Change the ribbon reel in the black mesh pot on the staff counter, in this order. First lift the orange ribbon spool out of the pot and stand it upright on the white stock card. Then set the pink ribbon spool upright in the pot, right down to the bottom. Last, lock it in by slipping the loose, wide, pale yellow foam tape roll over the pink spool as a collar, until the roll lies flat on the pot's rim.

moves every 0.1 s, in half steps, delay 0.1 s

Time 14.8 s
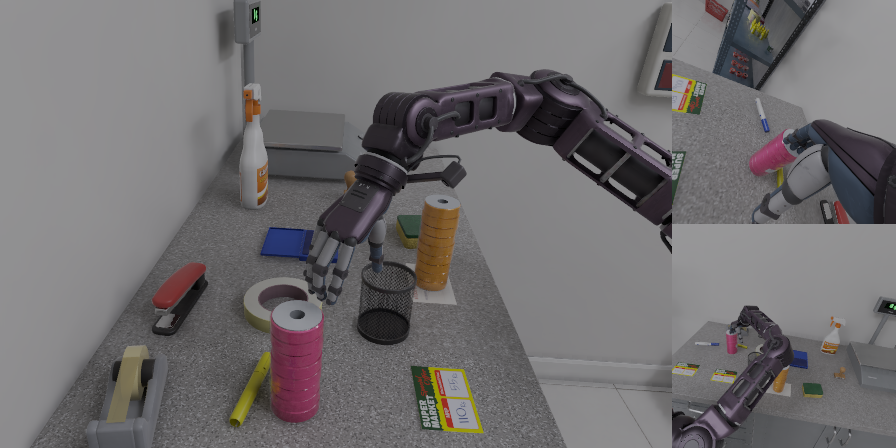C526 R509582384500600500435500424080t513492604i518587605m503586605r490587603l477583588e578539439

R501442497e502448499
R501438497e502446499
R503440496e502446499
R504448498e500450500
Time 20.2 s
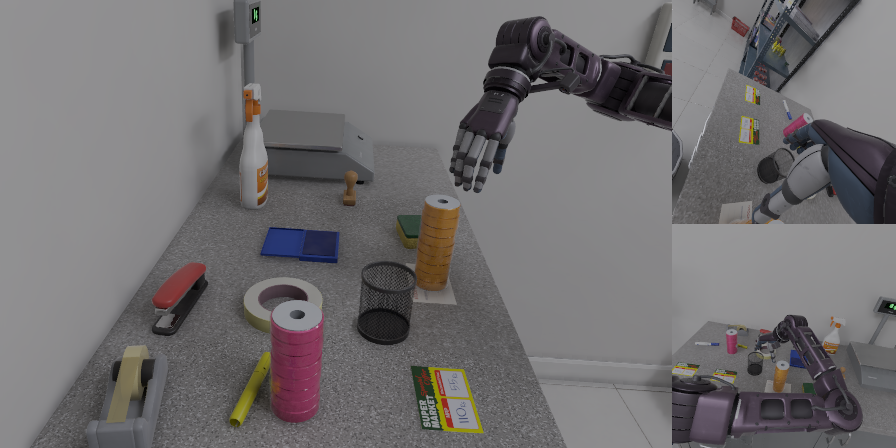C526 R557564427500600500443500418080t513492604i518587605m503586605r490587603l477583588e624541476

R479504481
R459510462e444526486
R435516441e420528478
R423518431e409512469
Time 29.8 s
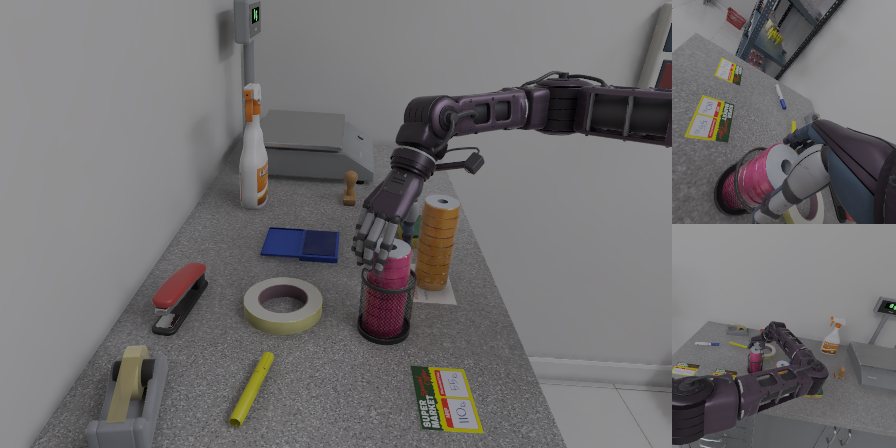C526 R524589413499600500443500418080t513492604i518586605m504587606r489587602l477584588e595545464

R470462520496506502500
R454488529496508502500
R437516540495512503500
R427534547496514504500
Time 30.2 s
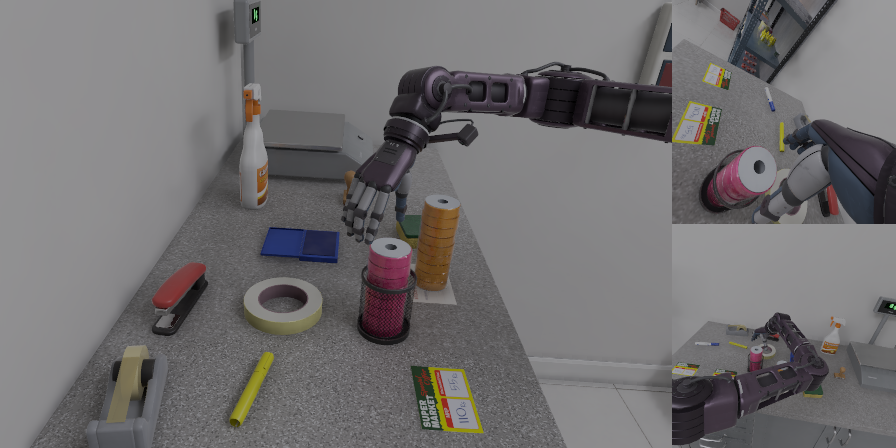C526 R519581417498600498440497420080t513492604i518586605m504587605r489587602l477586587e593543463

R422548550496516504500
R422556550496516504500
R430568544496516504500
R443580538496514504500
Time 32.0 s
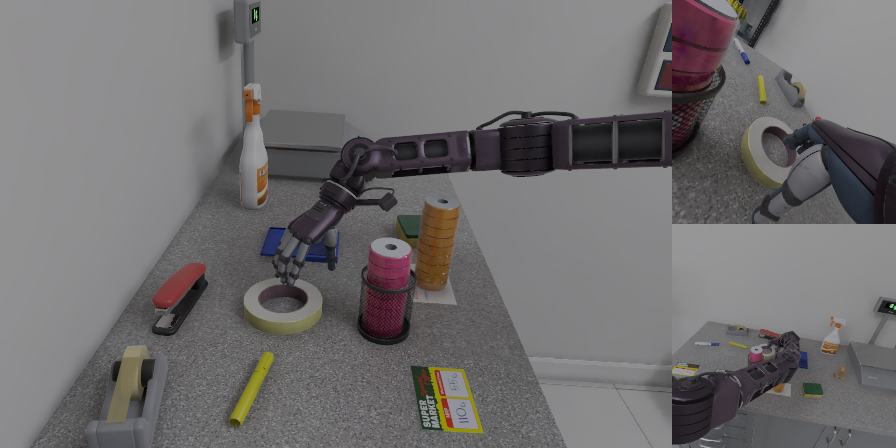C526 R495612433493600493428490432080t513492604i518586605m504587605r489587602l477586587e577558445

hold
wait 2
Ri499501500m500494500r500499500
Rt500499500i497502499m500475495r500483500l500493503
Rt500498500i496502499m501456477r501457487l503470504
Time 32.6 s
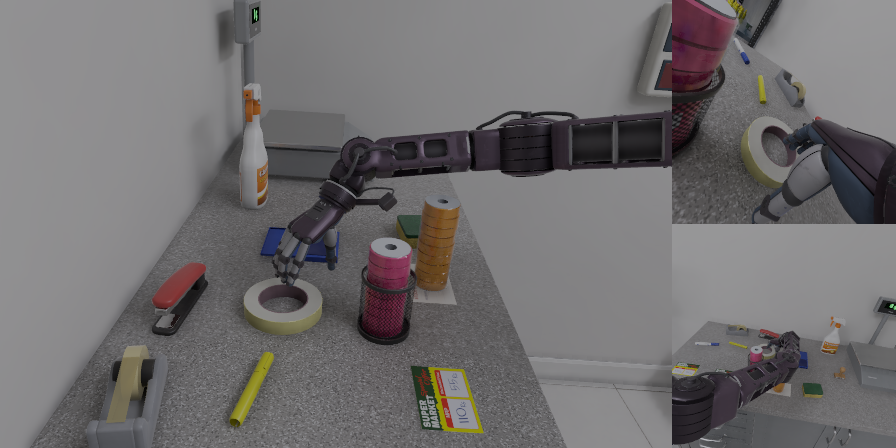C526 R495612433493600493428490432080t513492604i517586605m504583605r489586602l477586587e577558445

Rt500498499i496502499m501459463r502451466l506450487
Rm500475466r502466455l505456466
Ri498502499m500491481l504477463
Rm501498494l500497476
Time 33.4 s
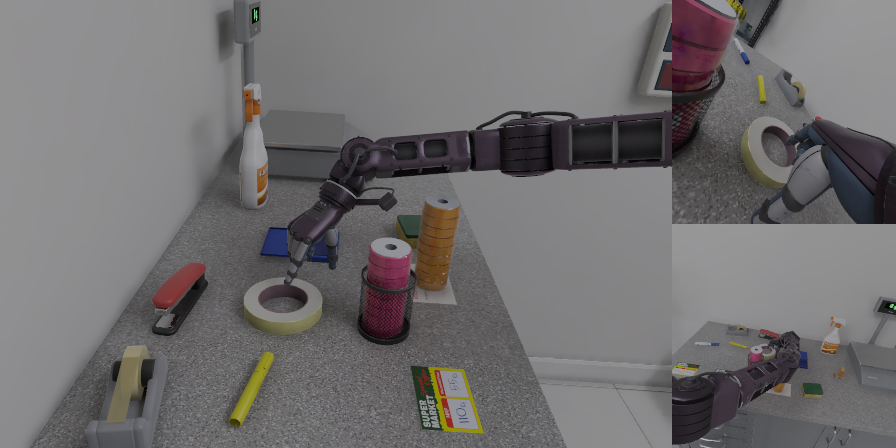C526 R495612433493600493428490432060t513490603i513588604m505537562r491534555l482532552e577558445

hold
Rl500500499
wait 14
R504514498t500510502i499489501
R504530498i499488501
R503538496t500509501i500494500
R503534496t500505500i500497500
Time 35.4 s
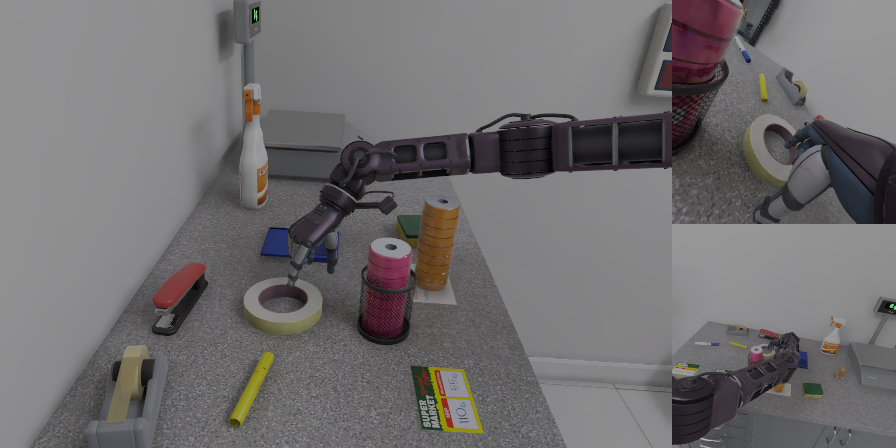C526 R495615433493600493428490432049t513496604i512579606m505537562r491534555l482532551e577559444

R501520497t500504500
Ri500495500l501500499
Rt500507501i500491500m500500498r500500499l501500498
R504498498t500502500i500499500m501500500r501500500l500500499
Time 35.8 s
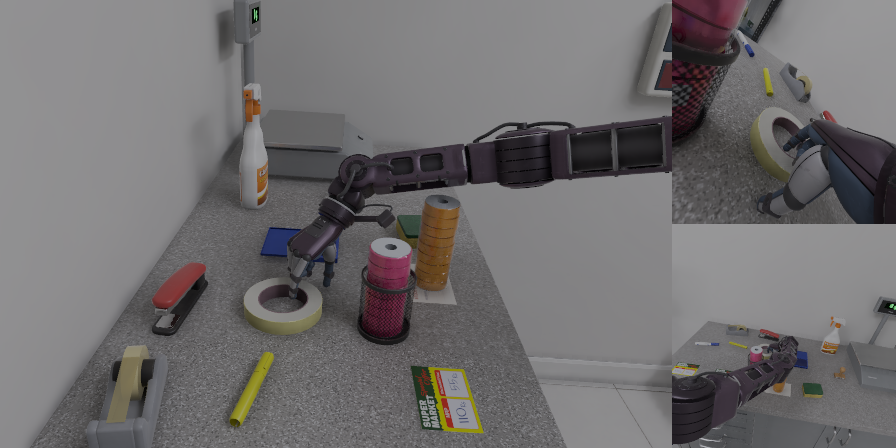C526 R495620433493599493428490432040t513502605i513574605m505537562r491534555l482532550e576561440

Rt500499500i500503500r500500501
Rm500500501r500500501l500500501
Rt500498500
Rt501508500i502500500
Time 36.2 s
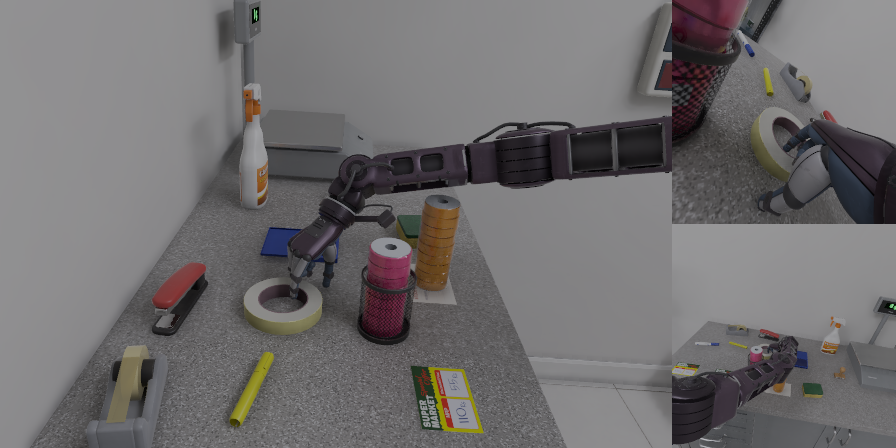C526 R495620433493599493428490432040t513503605i513575605m505537562r492534556l482532550e576561441

Rt501510501
Rt500510501i502499500
Rt500510500i502499500
Rt501511500i503499500
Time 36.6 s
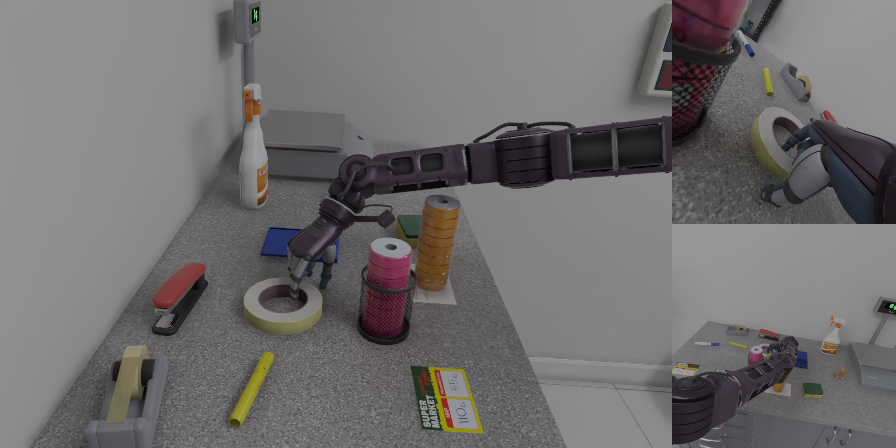C526 R495620433493600493428490432030t513512606i515574606m505537562r492534556l482532550e576561441

Rt501511499
Rt502511499
Rt502511498
Rt501511498
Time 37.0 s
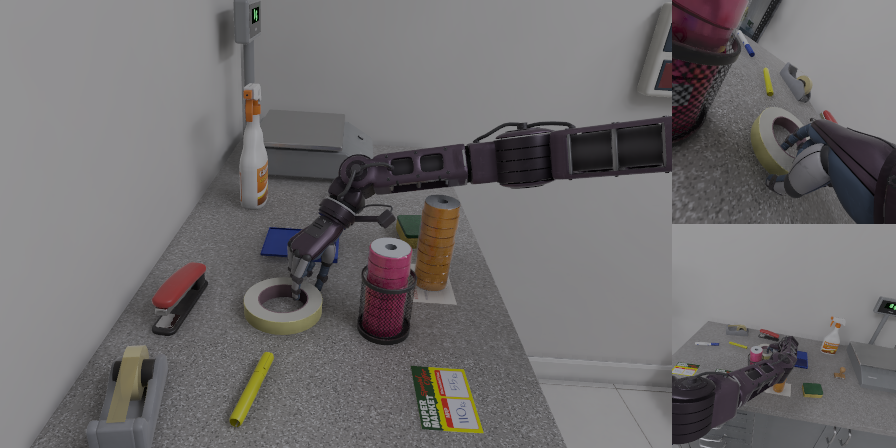C526 R495620433493600493428490432015t515527605i517573606m505537562r492534556l482532550e576561441

Rt501511497
Rt501510497
Rt502510497
Rt502510496
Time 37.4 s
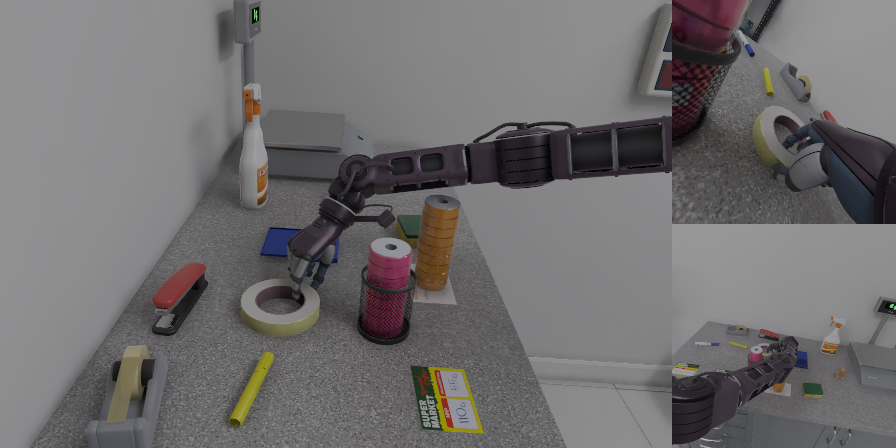C526 R495620433493600493428490432005t516538602i517574606m505537562r492534556l482532550e576561441

R503496496t501510496i500499500
R503488496t500510496
R504476498t499510495i500495500
R502458499t500510495
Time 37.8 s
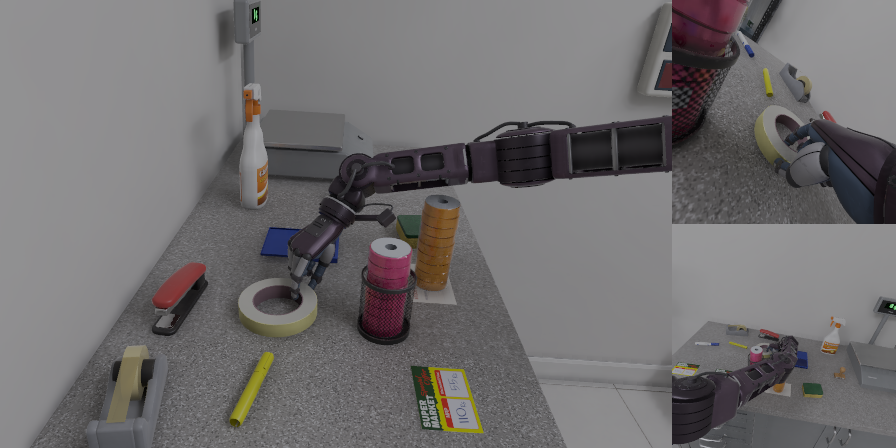C526 R495619433493600493428490432000t517544600i518578605m505537562r492534556l482532550e576561441

R502440499t500510495i501494500
R501416497
R503400496
R504386496
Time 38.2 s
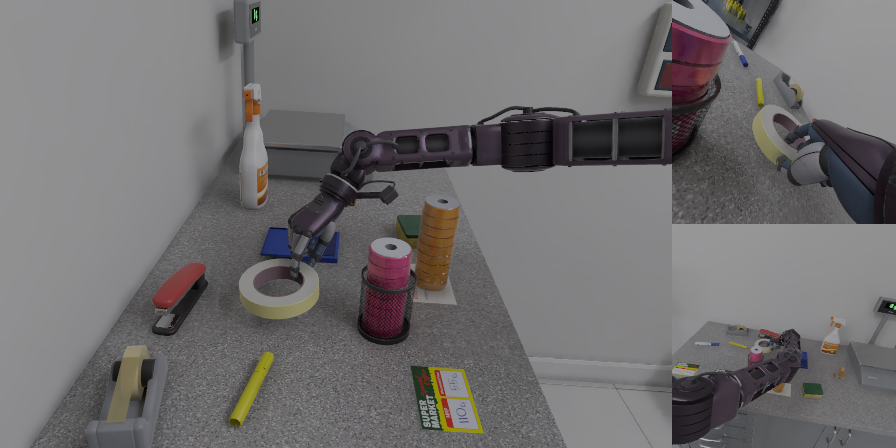C526 R495607433493600493428490432000t515547599i519579605m505537562r492534556l482532550e578557446

R510382497500498500500
R520380495502496499500
R532386493504494498500
R555402486504492496500
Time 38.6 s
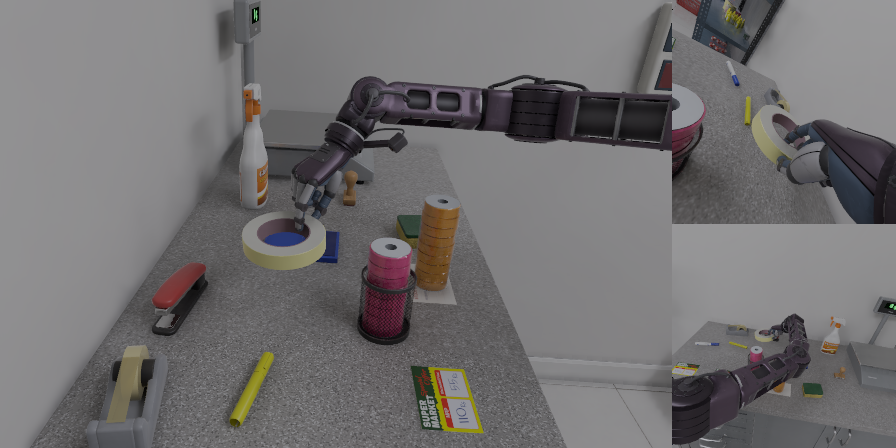C526 R498582432494600494429491430000t515548599i519579604m505537562r492534556l482533550e582544454

R579424483504492496500
R601454479506492495500
R612478478504492494500
R611498476504492494500
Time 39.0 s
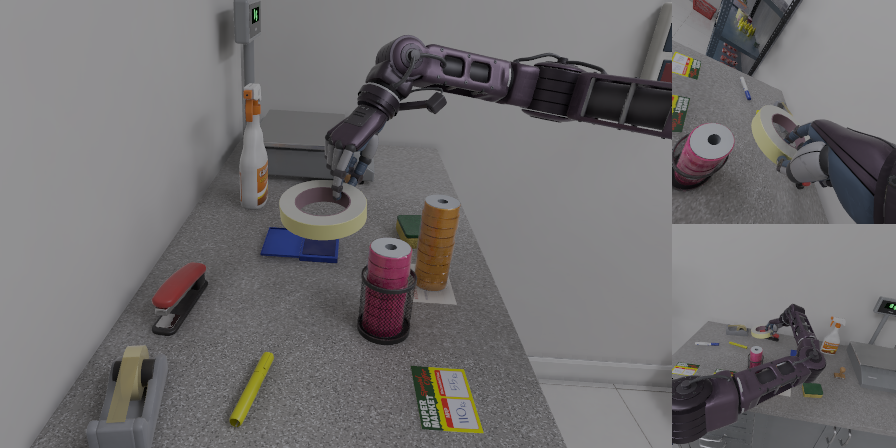C526 R512572430496600498432496427000t515548599i519579604m505537562r492534556l482533550e590540461

R603508478502494495500e572494542
R582514481e563492533
R562518485499496498500
R533514490
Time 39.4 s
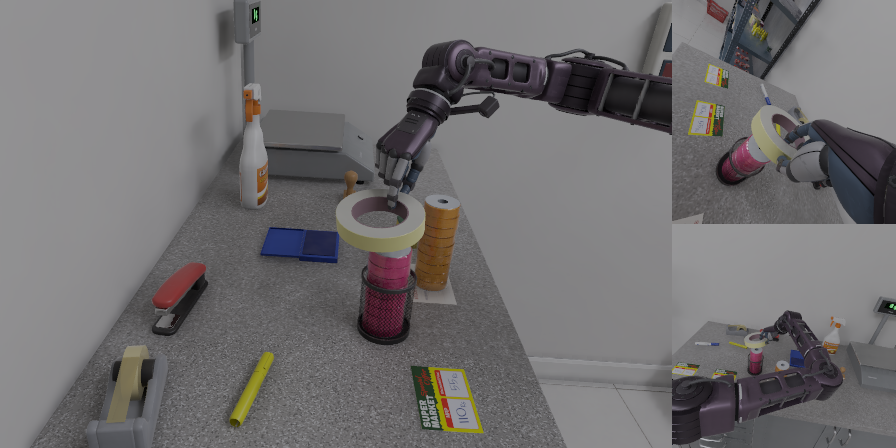C526 R531574426499600499434498424000t515548599i519579604m505537562r492534556l482533550e605538470

hold
hold
R501500497
hold
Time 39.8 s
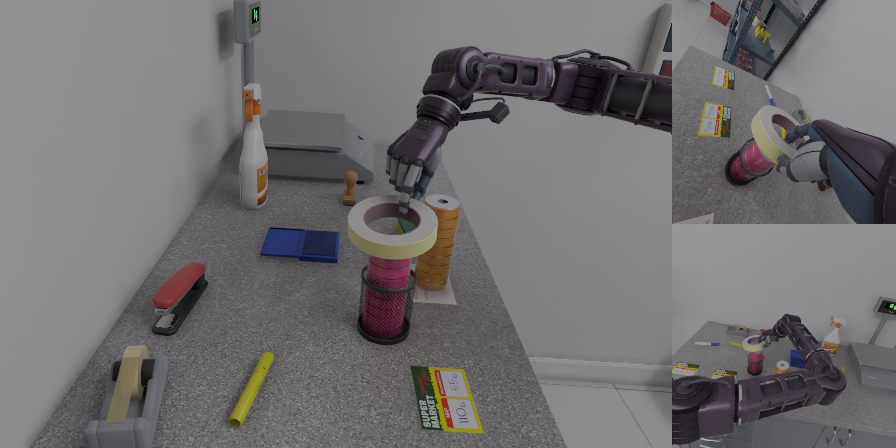C526 R532575426499600499435498424000t515548599i519579604m505537562r492534556l482533550e607539471

R502502499501502497500
R499508503503502492500
R498518505502502490500
R500526504
R502532504501500497500
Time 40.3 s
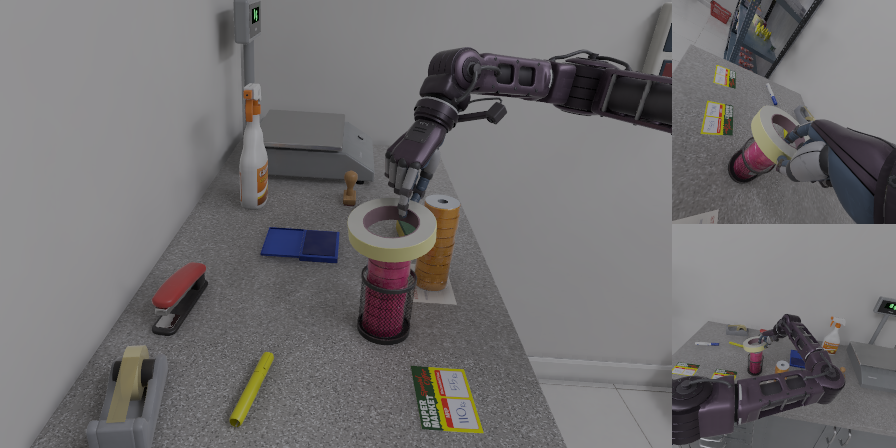C526 R532576426503600499434501425000t515548599i519579604m505537562r492534556l482533550e605539470

R504534503
R504532500
R504528500
R504518500
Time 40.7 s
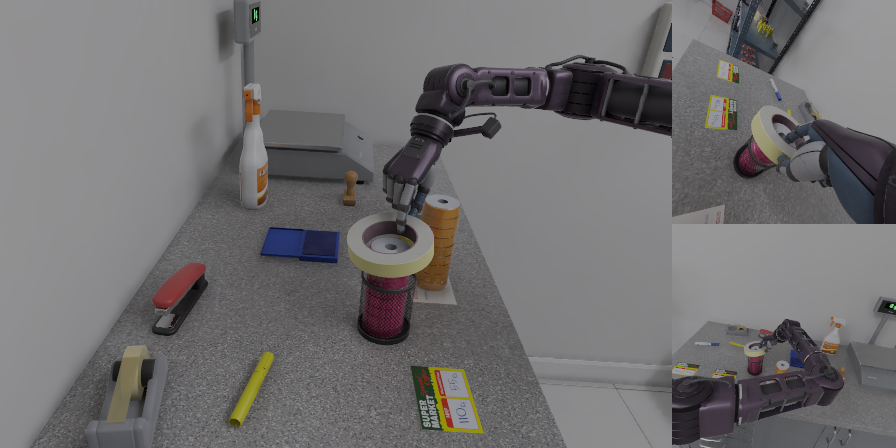C526 R533584427504600500434503425000t515548599i519579604m505537562r492534556l482533550e606541470

R502510499
hold
hold
hold
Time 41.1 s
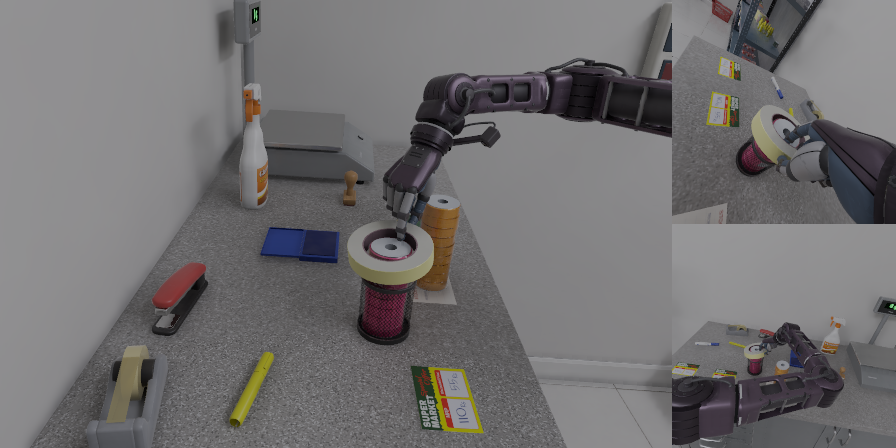C526 R533586428504600500434502425000t515548599i519579604m505537562r492534556l482533550e606541471

hold
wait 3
Rt498488505i500500501
Rt499488505i500500501
Rt501487505i500499500
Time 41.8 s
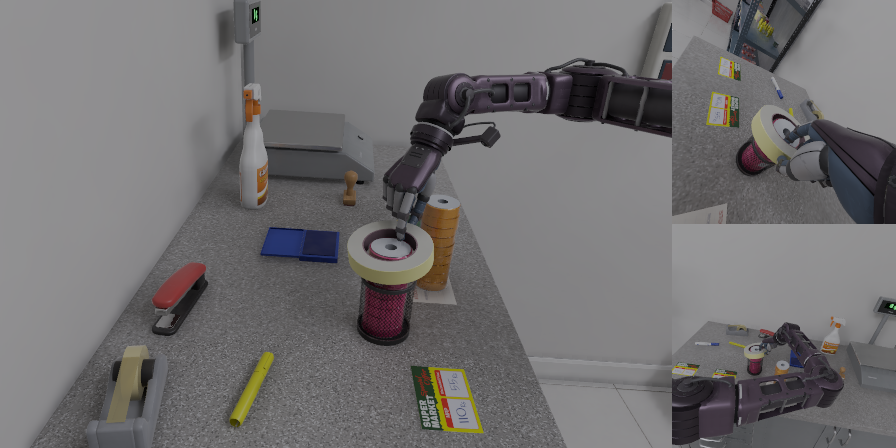C526 R533586427504600500434502425000t515547599i519580605m505537562r492534556l482533550e606542471

R501502497t500489503i500500499
Rt499490502
Rt497487503
Rt498492502
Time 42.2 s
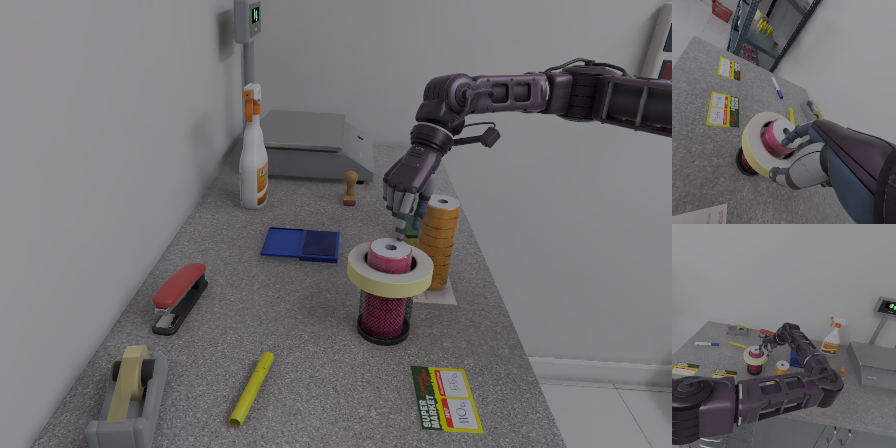C526 R533586427504600500434502425014t515531605i519580604m505537562r492534556l482532550e606542471

Rt499495501
Rt500497500
hold
Rt500498500
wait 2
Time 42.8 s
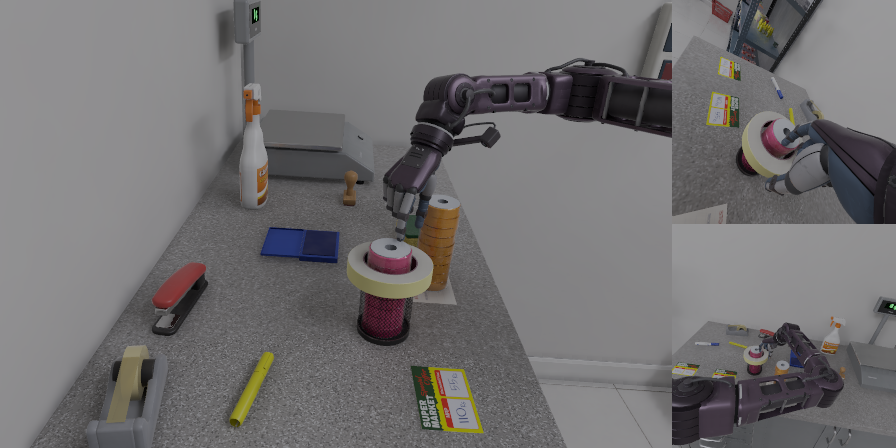C526 R533586427504600500434502425025t513521607i519580604m505537562r492534556l482532550e606542471

R502478499t500485498i494489502
R503454501t500473498i493501502
R508430507t500474497i493507500
R516422514t500483498i498511499
R527424527
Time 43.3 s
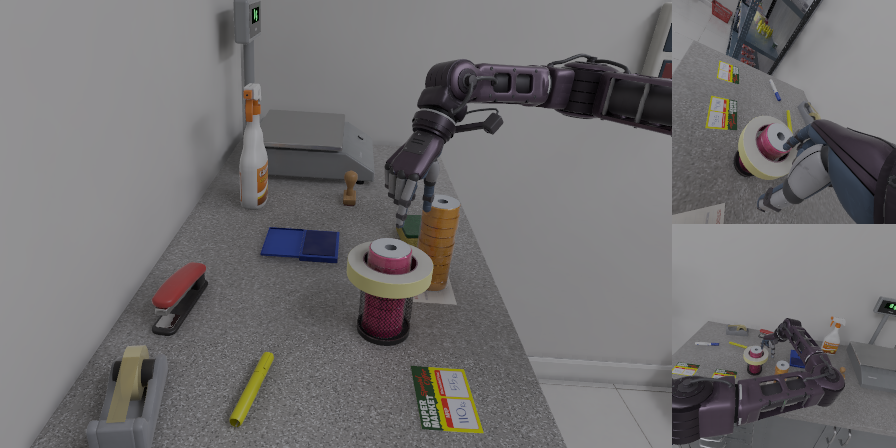C526 R533579428504600500434502425047t513499606i513580606m505537562r492534556l482532550e607540471

R534432537
R535448538
R531460531
R520478517
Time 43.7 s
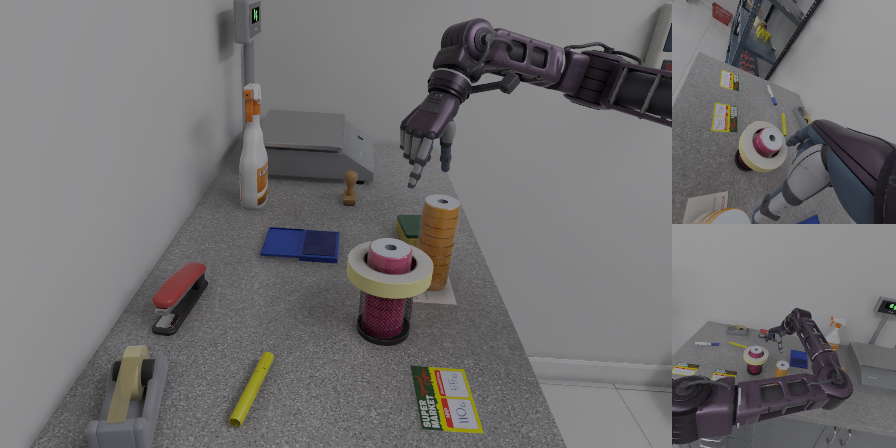C526 R540565435504600500434502425057t513492604i513586605m505537562r492534556l482532550e613535473

hold
hold
R499500498
hold
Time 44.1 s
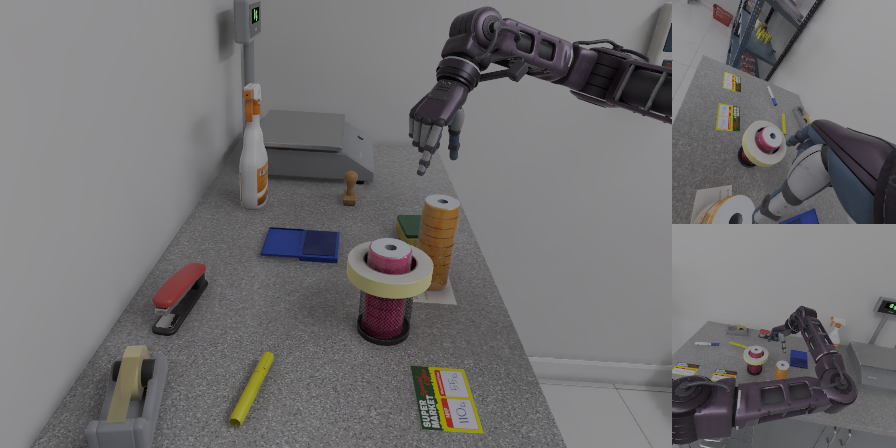C526 R541563437504600500434502425057t513492604i513586605m505537562r492534556l482532550e614535474

hold
hold
hold
hold
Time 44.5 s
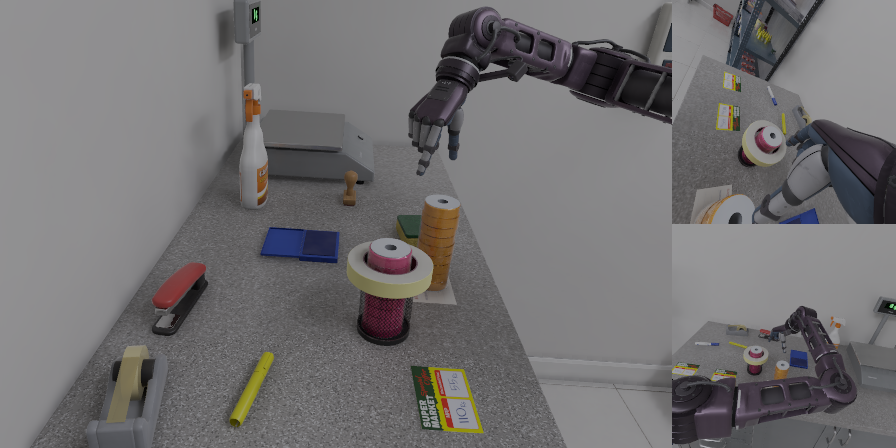C526 R541563437504600500434502425057t513492604i513586605m505537562r492534556l482532550e614535474

hold
hold
hold
hold
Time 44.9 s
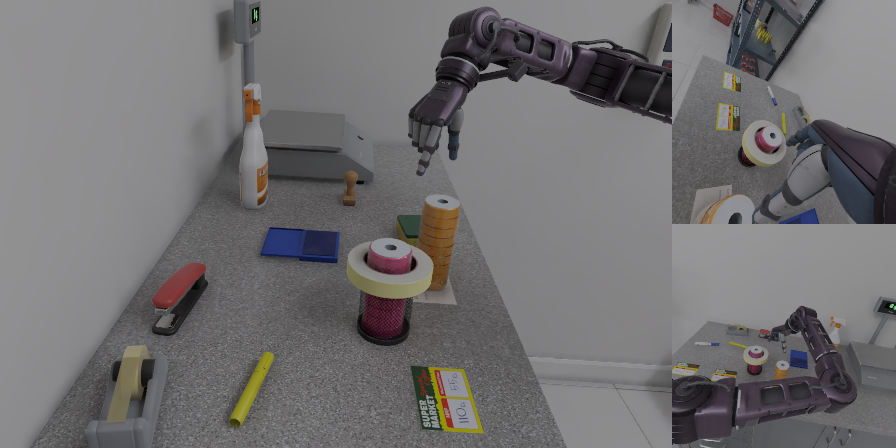C526 R541563437504600500434502425057t513492604i513586605m505537562r492534556l482532550e614535474

done
